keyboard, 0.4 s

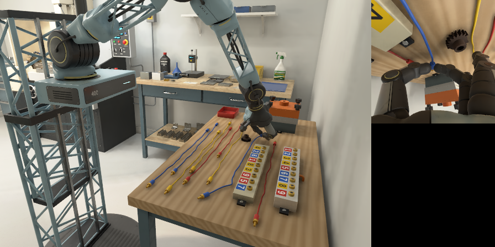R 346 436 1036, 35 85 40, -56 -16 82, 5, tips 0 -16 158, 30 100 175, 0 11 162, -30 95 176. Base. Camera 1350, 0 35 94, 100 0 0

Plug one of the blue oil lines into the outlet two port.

> r15 x5 thumb 0 -3 2 index 0 1 -1 middle 0 6 4 ring 0 1 -1
